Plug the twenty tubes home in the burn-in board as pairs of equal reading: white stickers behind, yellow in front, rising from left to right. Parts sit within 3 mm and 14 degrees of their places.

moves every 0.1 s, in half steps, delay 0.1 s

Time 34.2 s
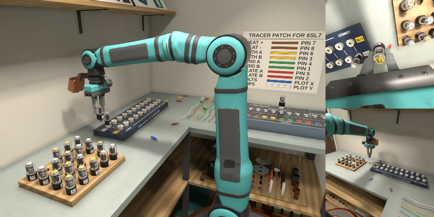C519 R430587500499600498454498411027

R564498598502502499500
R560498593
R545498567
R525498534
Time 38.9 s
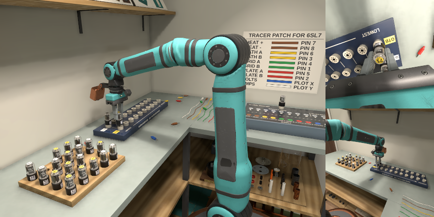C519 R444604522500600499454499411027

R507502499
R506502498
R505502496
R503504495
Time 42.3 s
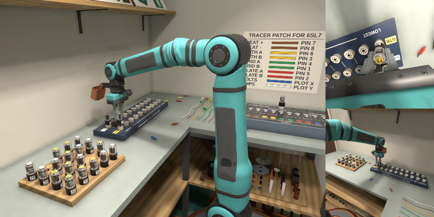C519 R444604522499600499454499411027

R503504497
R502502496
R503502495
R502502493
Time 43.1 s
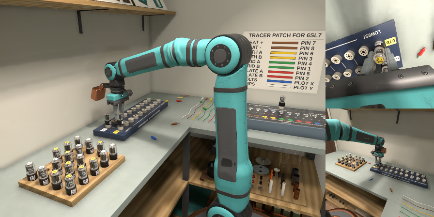C519 R445604522500600499454499411027

hold
R499502496
R497502497
hold
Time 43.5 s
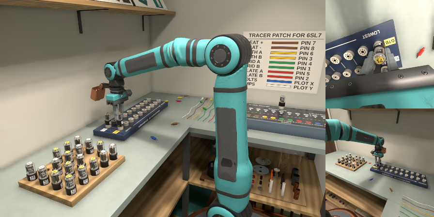C519 R444604521500600499454499411027

R496502498
hold
hold
R499500498
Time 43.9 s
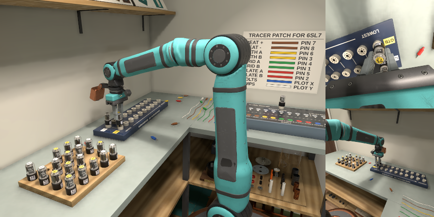C519 R444604521500600499454499411027

R498502501
hold
R500502503
hold
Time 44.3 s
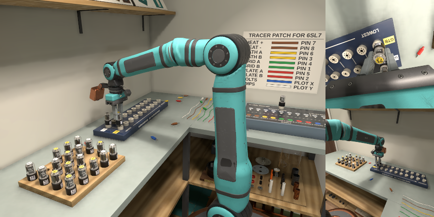C519 R443604521500600498454499411027

R500502503
R500502506
hold
R501502507
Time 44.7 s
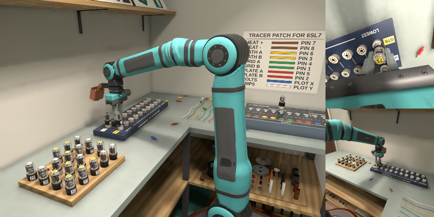C519 R443604522501600497454498411027

R501502510
R502502509
R501502504
R503502500
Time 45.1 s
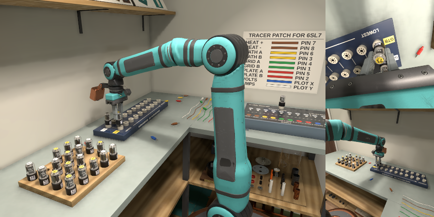C519 R443604522500600496454496411027

R503502497
R503502495
R503502492
hold
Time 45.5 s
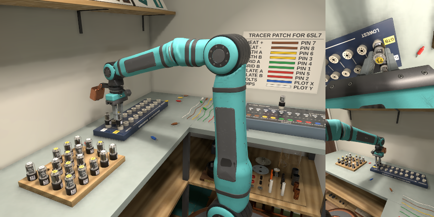C519 R443604521500600499454499411027

hold
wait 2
R502502499
R503502500
R506502500
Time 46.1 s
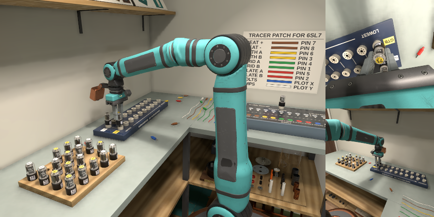C519 R444604521500600499454499411027

hold
R506502500
R505502503
R507502502
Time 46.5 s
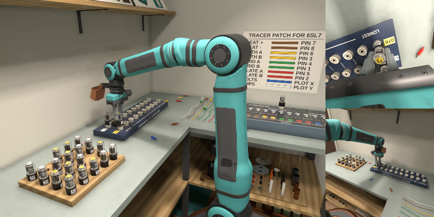C519 R444604521499600499454499411027

hold
R505502496
R505502496
hold
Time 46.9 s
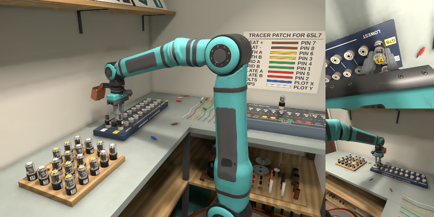C519 R445604522500600499454499411027

R505502496
R505502496
R506500495
hold
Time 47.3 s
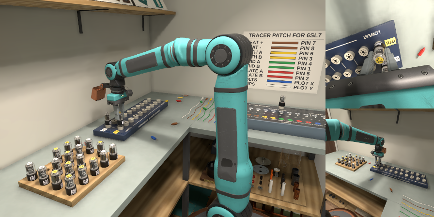C519 R445604521500600499454499411027

R503502495
R502502493
hold
R502500493
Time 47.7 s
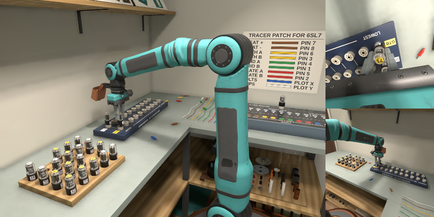C519 R445604521500600499454499411027

R500502494
R500502494
R500500494
R500500494
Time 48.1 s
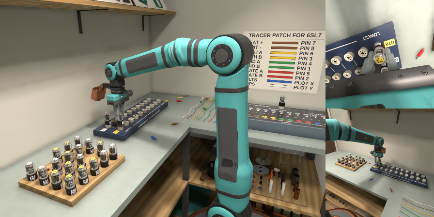C519 R445604520500600499454499411027

R499502496
R499502496
R498502494
R499500496
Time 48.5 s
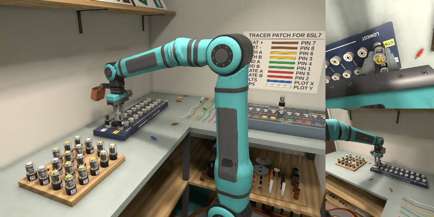C519 R445604520500600499454499411027

hold
R499500498
hold
hold
hold
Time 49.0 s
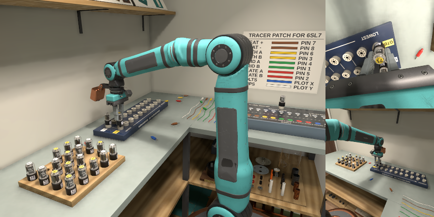C519 R445604520500600499454499411027

R502464499
R502430499
R503406503501502502500
R499416508
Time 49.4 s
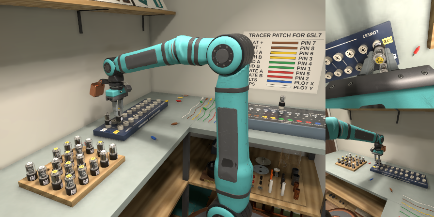C519 R445596520500600499454499411027

R498446513
R496476511
hold
hold
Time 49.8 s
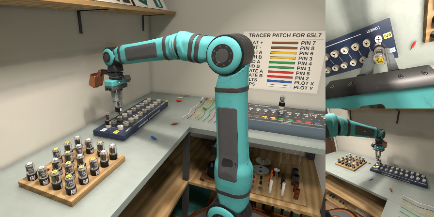C519 R444587522500600499453499412027

hold
R503526497
R503556497502498499500
R502572499
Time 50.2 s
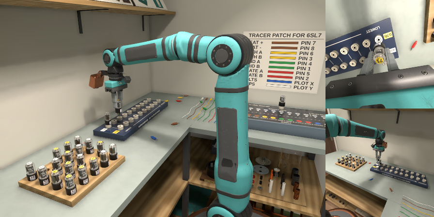C519 R444590522500600499453499412027

R500564497
R500548497
R503534497
R504520502
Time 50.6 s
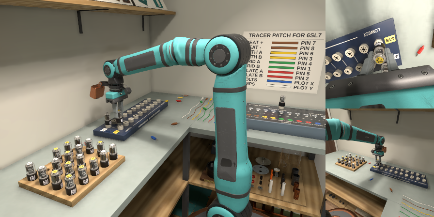C519 R444602522500600500454500411027

R507510505
R505504503
hold
hold
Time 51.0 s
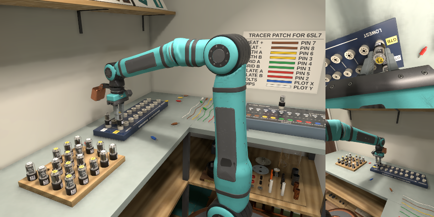C519 R444605523500600499454499411027

hold
R500508497
R500520494
R500524494
R500520494
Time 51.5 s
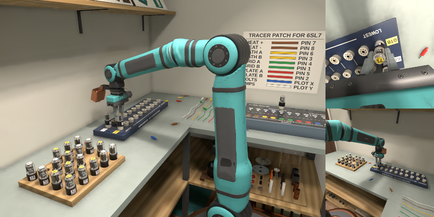C519 R444607523500600500454500411027

hold
hold
R500506497
R500496497
R502494496
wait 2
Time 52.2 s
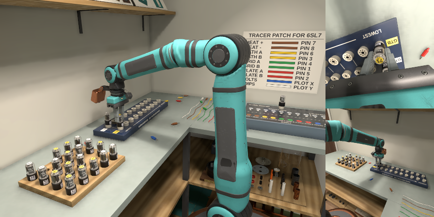C519 R444607523500600500454500411027

R500494494498498501511
R499496496498498501515
R500498497499500498500
R503496500
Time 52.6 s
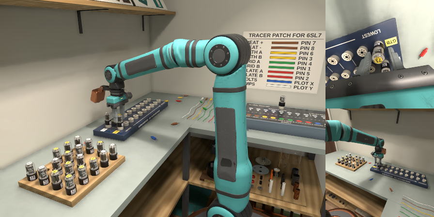C519 R444607522499600500454500411042

R503476500
R503454497
R502432499
R498424491501498502500
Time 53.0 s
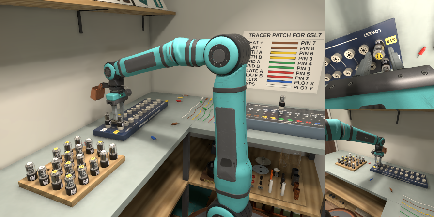C519 R444602522500600500454500411042

R483444456501490502500
R466474415500480500500
R455494391500474500500
R453498385500472500500
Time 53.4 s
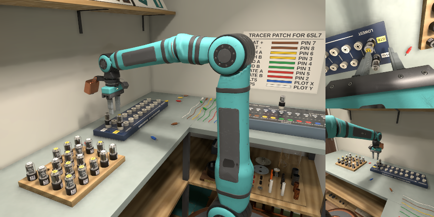C519 R440594513500600500461500408042

R453498385498472501500
R451500383498472501500
R453506385498474501500
R453514385500474500500
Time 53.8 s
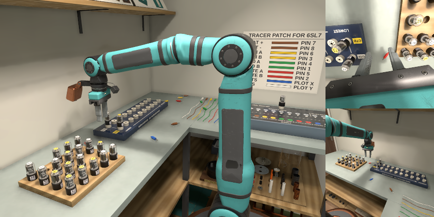C519 R430594491500600501479501402042

R454520386498472501500
R452522388498472501500
R454522386498472501500
R456522392498474501500
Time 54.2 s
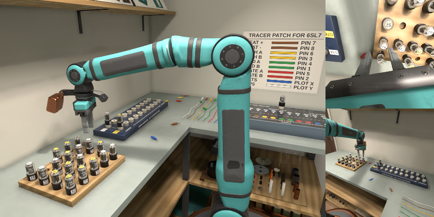C519 R421598470500600501497501400042

R468516421498482501500
R483508459
R495500486498498501500
hold
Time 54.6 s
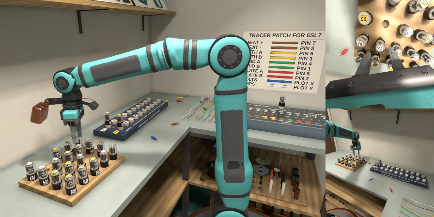C519 R416600457500600501508501400042

R502498499
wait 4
R501498502
hold
hold
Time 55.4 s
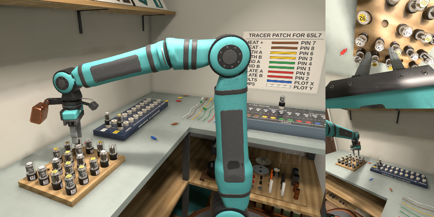C519 R416601457499600500508500400042

R503498500
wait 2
R502528499
R502556499
R502568499
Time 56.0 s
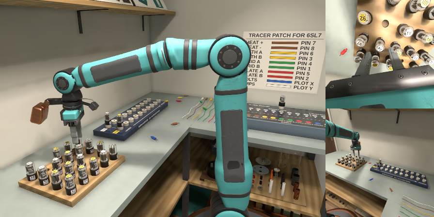C519 R416602457499600500508500400042

R502556499
R503536500
R502518499
R503506500
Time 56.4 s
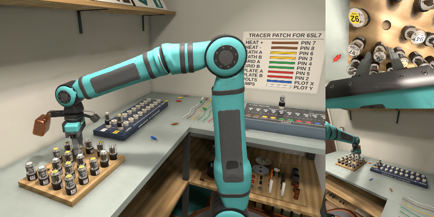C519 R416613457499600500508500400042

R502500499
hold
R502496499500500500460
R502498499500500500460
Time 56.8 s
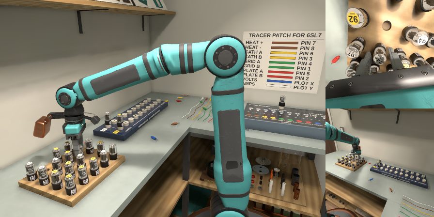C519 R416614457499600500508500400042

R503498500500500500472
hold
hold
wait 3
R500470500
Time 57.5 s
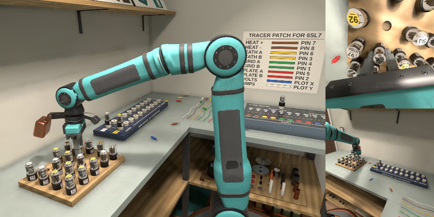C519 R416614457500600500508500400027

R500440500
R502408499
R503394503500498500500
R507394523500492500500
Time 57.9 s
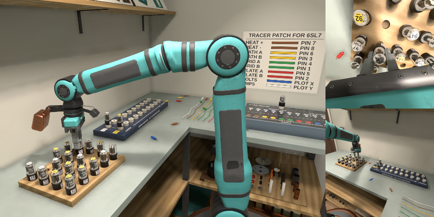C519 R416605457499600500508500400027

R512410550500486500500
R519440579499484498500
R523468599500484497500
R524488612502482499500
